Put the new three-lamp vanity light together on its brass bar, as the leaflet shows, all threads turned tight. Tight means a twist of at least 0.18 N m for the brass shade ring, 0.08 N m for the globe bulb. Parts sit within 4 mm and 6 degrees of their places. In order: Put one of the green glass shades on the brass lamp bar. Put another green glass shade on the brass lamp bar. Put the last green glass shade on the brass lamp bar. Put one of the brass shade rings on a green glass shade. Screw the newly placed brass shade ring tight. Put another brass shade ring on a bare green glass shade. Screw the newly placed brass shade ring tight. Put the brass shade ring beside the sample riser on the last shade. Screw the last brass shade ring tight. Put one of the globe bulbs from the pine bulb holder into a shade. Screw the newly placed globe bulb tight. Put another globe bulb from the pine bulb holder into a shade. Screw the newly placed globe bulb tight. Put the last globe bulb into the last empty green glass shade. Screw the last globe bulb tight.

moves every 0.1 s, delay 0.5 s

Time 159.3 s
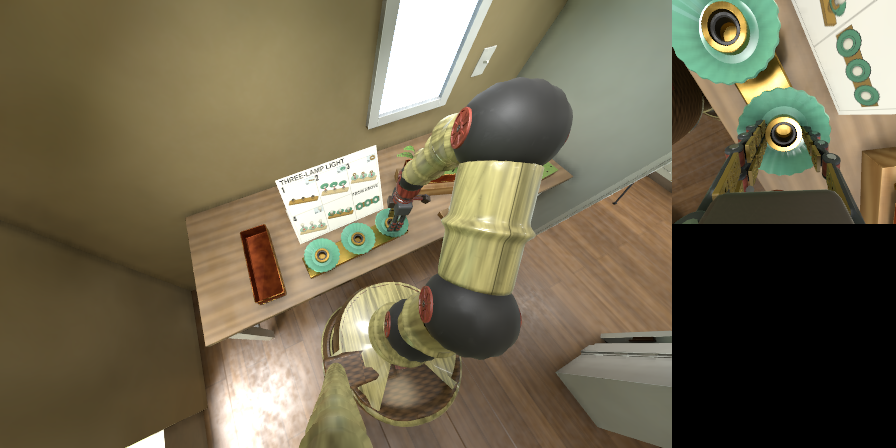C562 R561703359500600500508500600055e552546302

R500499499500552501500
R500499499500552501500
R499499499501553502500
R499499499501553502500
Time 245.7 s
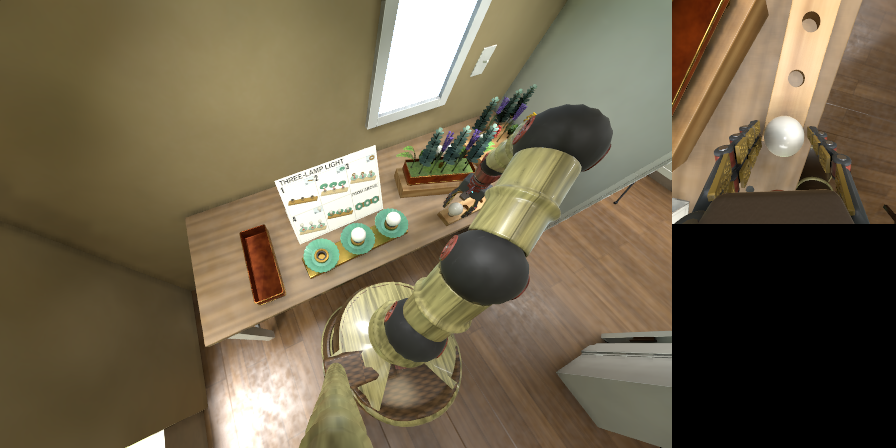C562 R632707376500600500567500426071e589564316

hold
R499498499500500500496
hold
hold
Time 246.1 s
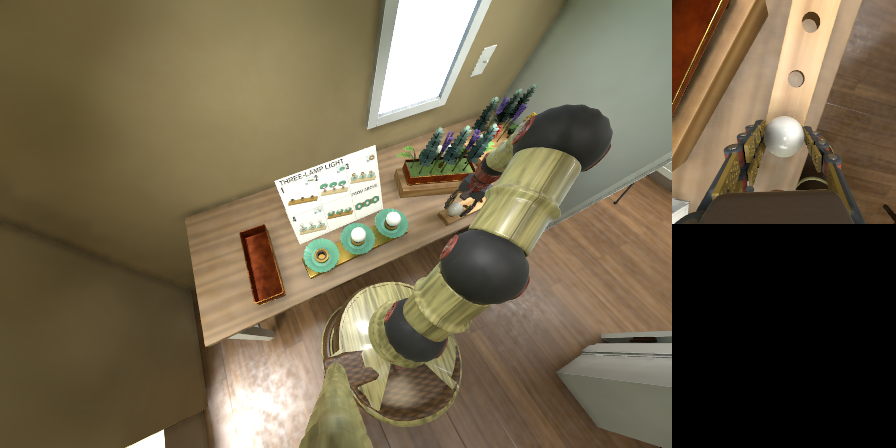C562 R632707377500600500567500426056e589564316

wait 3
R499483498
R496469495500498500500
R485464485500493500500
R471471472500487500500
R463478465500483500500
R461484463500482500500
R461489462499483500500
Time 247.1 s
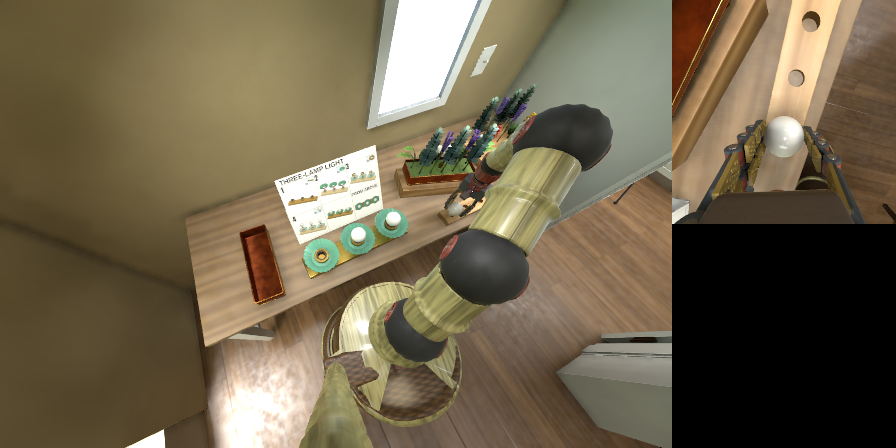C562 R632706376500600500567500426056e588563315

R460492462499483501500
R459493462499483501500
R459493461499483500500
R458493462499483500500
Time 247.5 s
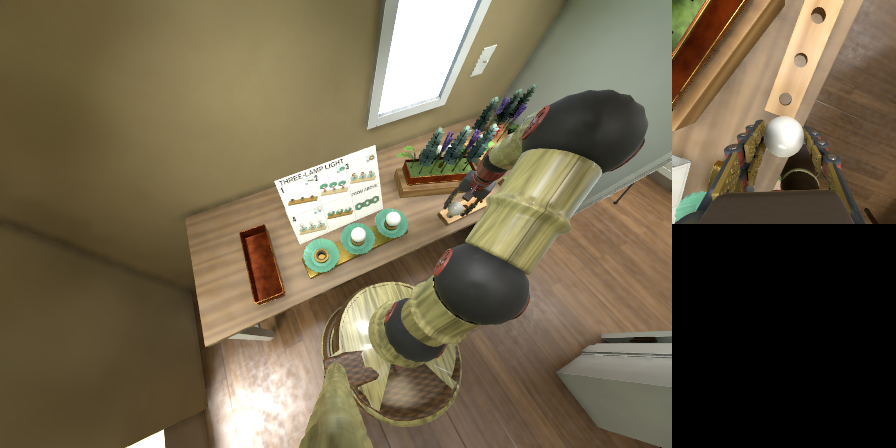C562 R622694367501600501578500438056e579551304

R456493464499483501500
R455493467499483501500
R453493470499482501500
R451493473499482501500
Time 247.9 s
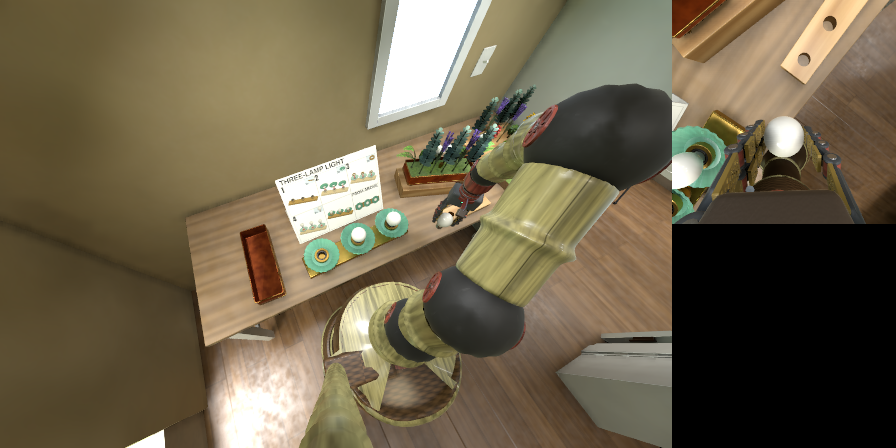C562 R605690352500600501591500459056e568543292

R450493475500483501500
R448493479500483501500
R447493482500483501500
R446494486499483502500
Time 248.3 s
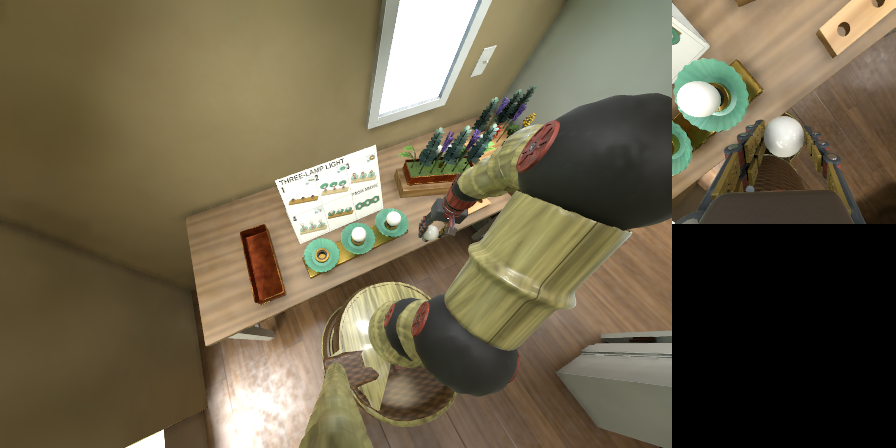C562 R588688337501600501599499483056e557537279

R445494490499482502500
R444493493499482502500
R444493496500483502500
R444493498500483502500
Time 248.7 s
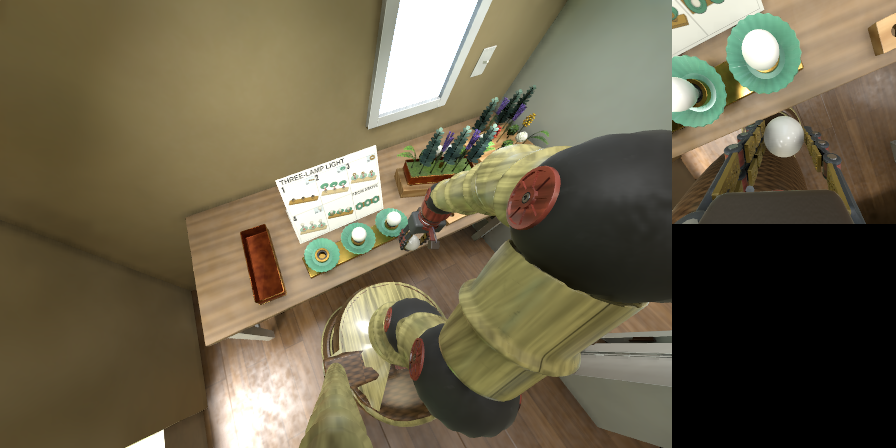C562 R567685327501600501600498509056e548534265

R444494500500483502500
R443495502499483502500
R443495502499483502500
R444496502499483502500
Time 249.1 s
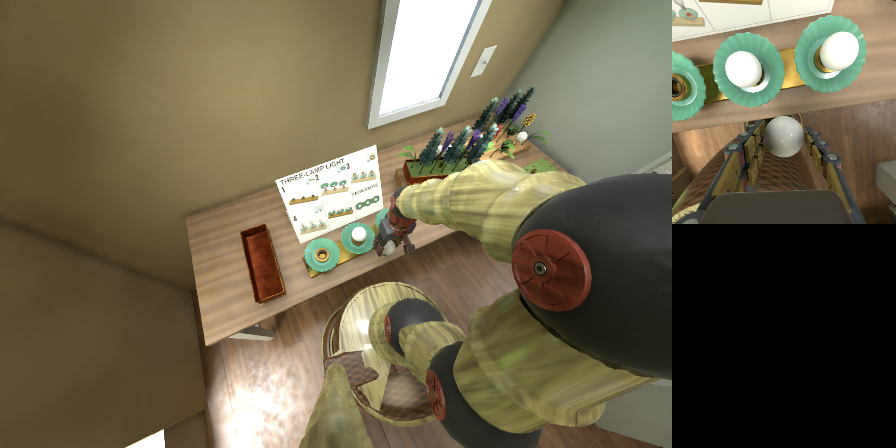C562 R545683323502600500594498534056e546533257

R446498502499483502500
R452502502500485502500
R459505502500487502500
R470509501500491502500
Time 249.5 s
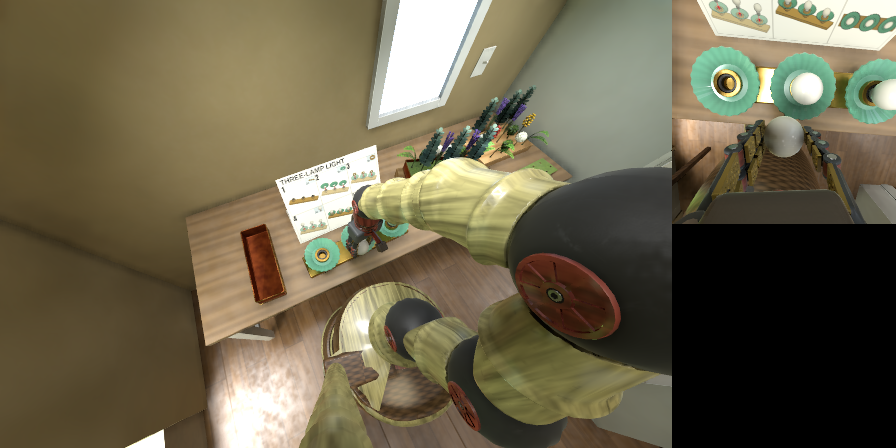C562 R521681323502600501583498556056e544533259

R480511500500495502500
R491508500
hold
hold
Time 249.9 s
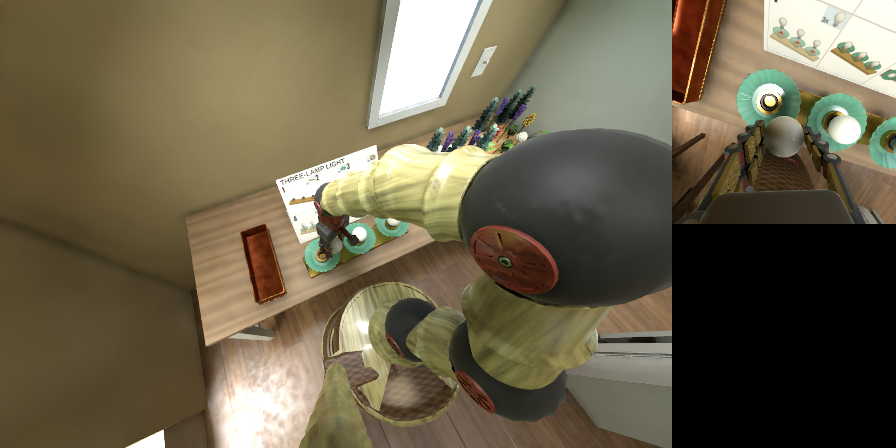C562 R500681324502600500567498574056e538534267

hold
R500498500
hold
hold
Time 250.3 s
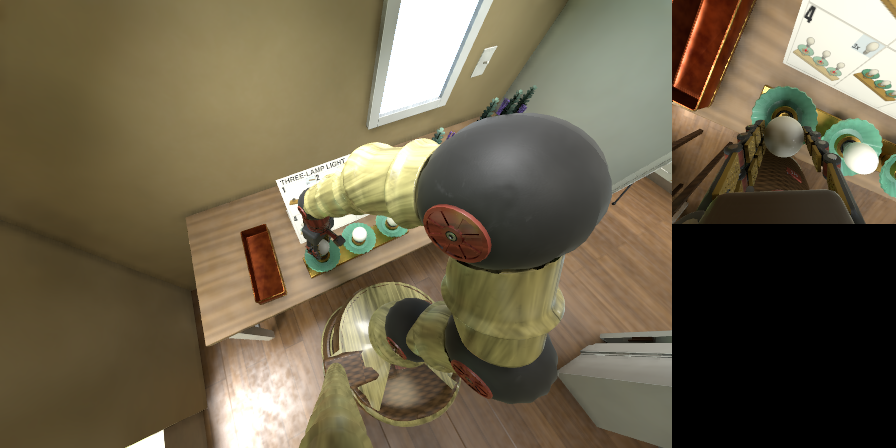C562 R491685324501600500560499580056e533535272

R501498500
hold
hold
hold
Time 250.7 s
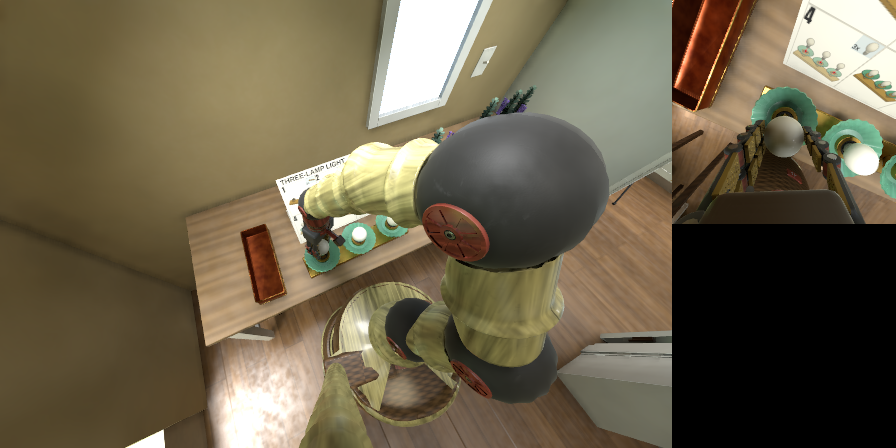C562 R490685325500600501561500580056e532535273

R502500499
R502502499
R502504499
R502504500
R502504499
R502504499
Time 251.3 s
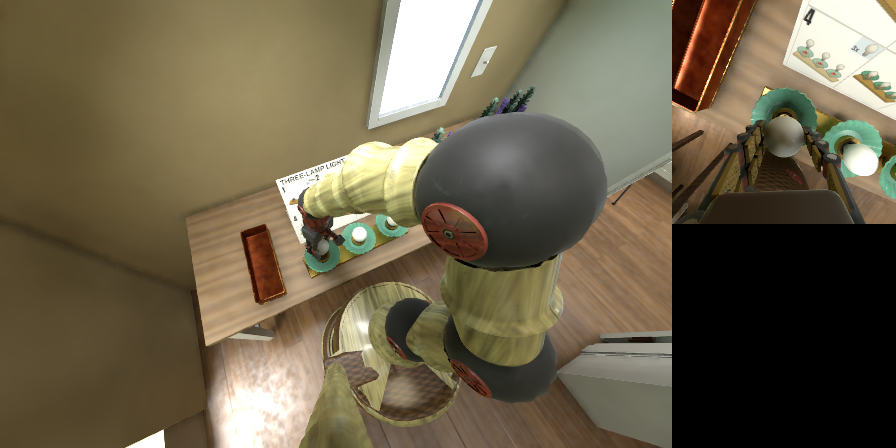C562 R490685325500600501561500580056e533535273

R501504499
R501504499
R501504499
R501504499
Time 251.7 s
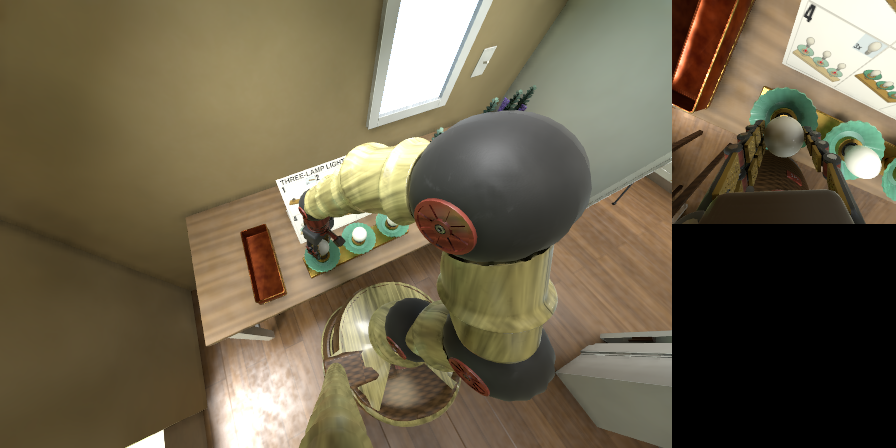C562 R490687325500600501561500580056e532536274

R501504499
R501504499
R502504500
R502504500
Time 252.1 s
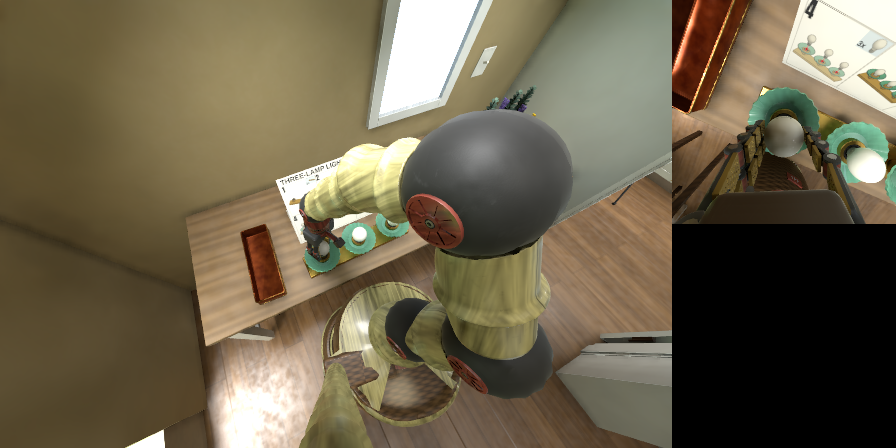C562 R490690325500600501561500580056e530537275

R501503499
hold
hold
R501500499500522500500
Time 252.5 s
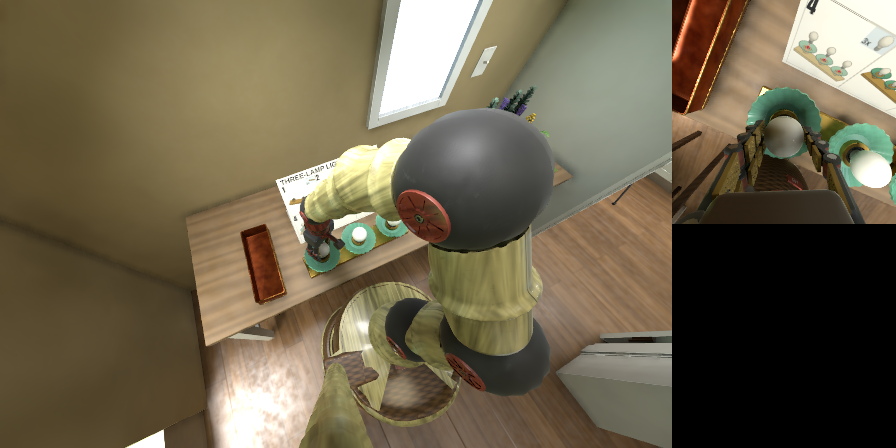C562 R490692325500600500561500580056e529538277

R501500499499543501500
R501500499499553501500
R501500499500554501500
R501500499500554501500
